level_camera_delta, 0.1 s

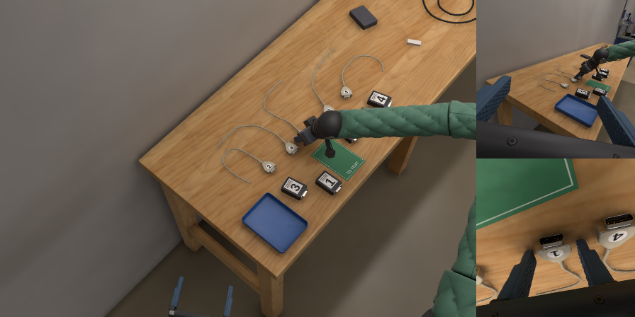R 127 1466 981, -32 85 42, -79 0 -61, 53. L -160 1211 380, 16 7 98, 98 11 -17, 110. Camera 1483, -6 85 52, 100 7 0

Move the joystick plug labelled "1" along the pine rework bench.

R500500500500500500460 L500500500500500500500
